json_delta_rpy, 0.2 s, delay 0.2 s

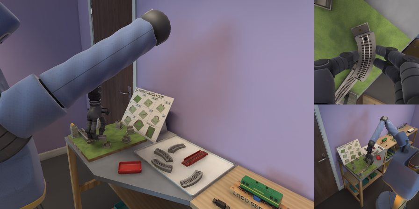R 481 109 90, 0 -1 -100, -86 -50 0, 29, tips 0 -26 176, 15 25 178, -15 25 178. Camera 98 -824 566, 63 72 -29, 76 -65 2

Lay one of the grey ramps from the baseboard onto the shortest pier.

{"arm": {"position": {"x": -0.5, "y": 0.2, "z": -3.6}, "grip": 0.09}}
